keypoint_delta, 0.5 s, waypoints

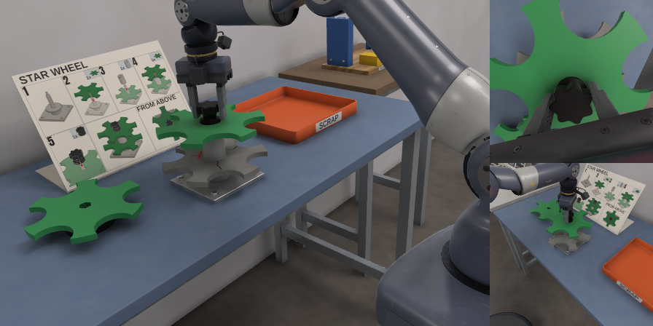R -108 348 994, 0 100 0, 96 0 -28, 51. Base. Camera 519, -4 43 90, 100 9 0

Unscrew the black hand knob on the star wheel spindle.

R499500500528500434473500565 B500500500
